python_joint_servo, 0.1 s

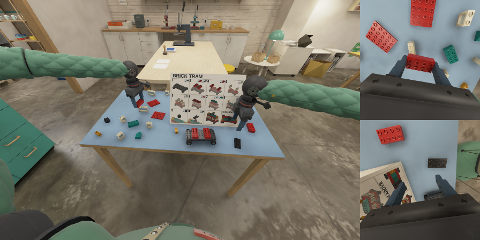R joints 90 59 -93 126 -92 87 -25, 622 -241 93, 0 1 -100, -100 -3 0, 78. L joints 113 55 -122 108 98 -74 -57, 745 339 91, 1 1 -100, -97 26 -1, 63. Torso joints 557. Base. Head 6 43. Camera 144 9 540, 72 8 -69, 11 -99 0
right.servo_j([1.575, 1.029, -1.617, 2.192, -1.599, 1.522, -0.433])
right.gripper.move(0.078)
left.servo_j([1.972, 0.968, -2.131, 1.889, 1.703, -1.286, -0.992])
left.gripper.move(0.063)
torso.move(0.557)
base.move(0.000, 0.000, 0.000)
head.move(0.107, 0.751)

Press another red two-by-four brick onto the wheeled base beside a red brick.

right.servo_j([1.574, 1.112, -1.619, 2.147, -1.602, 1.526, -0.535])
left.servo_j([1.981, 0.949, -2.131, 1.996, 1.697, -1.271, -0.819])
left.gripper.move(0.053)
